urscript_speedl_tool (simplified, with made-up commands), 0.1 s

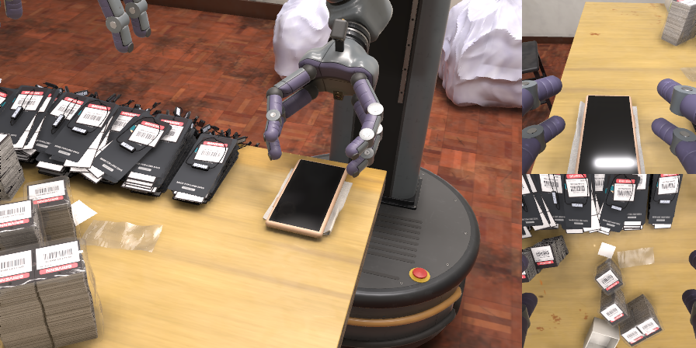R -229 287 704, 0 100 0, 95 0 -31, 151, tips 22 -87 176, 22 87 176, -22 87 176, -22 -87 176. L 73 463 703, -31 41 -86, -94 0 34, 91, tips 22 55 176, 22 -55 176, -22 -55 176, -22 55 176. Camera 547, 0 58 81, 100 0 0

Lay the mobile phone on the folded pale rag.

right: speedl(in_tool([0.000, 0.000, 0.000, 0.00, 0.00, 0.00]), a=5)
right: rq_move(0)
right: set_thumb([0.000, 0.000, 0.000])
right: set_index([0.000, 0.000, 0.000])
right: set_middle([0.000, 0.000, 0.000])
right: set_ring([0.000, 0.000, 0.000])
left: speedl(in_tool([0.132, 0.001, -0.159, 0.00, -0.29, 0.01]), a=5)
left: rq_move(100)
left: set_thumb([0.000, 0.000, 0.000])
left: set_index([0.000, 0.000, 0.000])
left: set_middle([0.000, 0.000, 0.000])
left: set_ring([0.000, 0.000, 0.000])
